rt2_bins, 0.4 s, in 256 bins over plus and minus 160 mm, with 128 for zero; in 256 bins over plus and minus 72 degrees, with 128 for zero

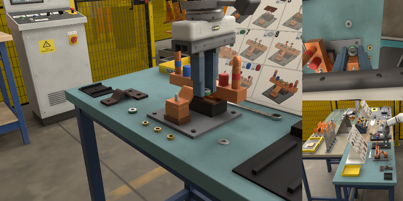R 547 -429 952, 0 -1 -100, -98 -19 0, 21. Base. Camera 253 -817 1120, 40 84 -36, 89 -45 -6

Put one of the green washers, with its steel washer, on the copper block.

0 161 187 145 128 128 128 255 128 128 128
